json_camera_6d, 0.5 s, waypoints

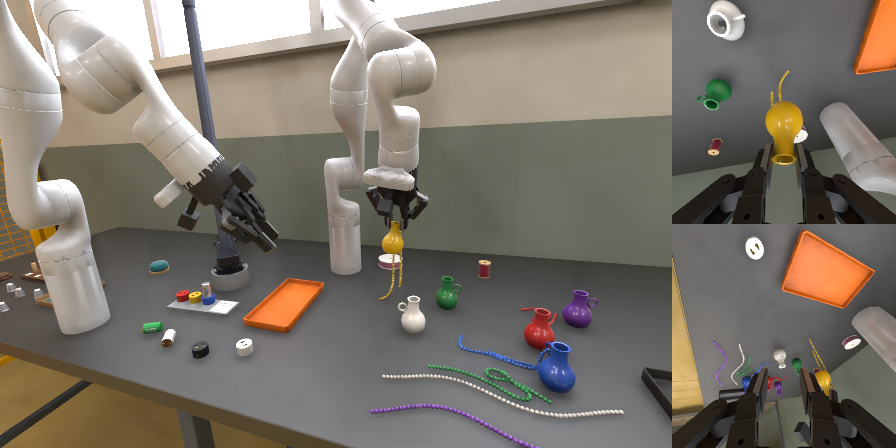R -125 19 553, 57 70 42, -5 -48 88, 35. L 135 -10 704, 11 73 67, -91 -21 37, 24. Camera 397, -5 -96 -28
{"right": {"position": [-0.125, 0.019, 0.553], "rotation": [-0.819, 0.524, 0.235, -0.055, -0.479, 0.876], "gripper": 0.035}, "left": {"position": [0.135, -0.010, 0.704], "rotation": [-0.408, 0.651, -0.640, -0.907, -0.206, 0.368], "gripper": 0.024}}

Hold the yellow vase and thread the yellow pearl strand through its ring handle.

{"right": {"position": [-0.125, 0.019, 0.553], "rotation": [-0.819, 0.524, 0.235, -0.054, -0.477, 0.877], "gripper": 0.035}, "left": {"position": [0.214, -0.021, 0.736], "rotation": [-0.417, 0.697, -0.583, -0.867, -0.111, 0.486], "gripper": 0.000}}
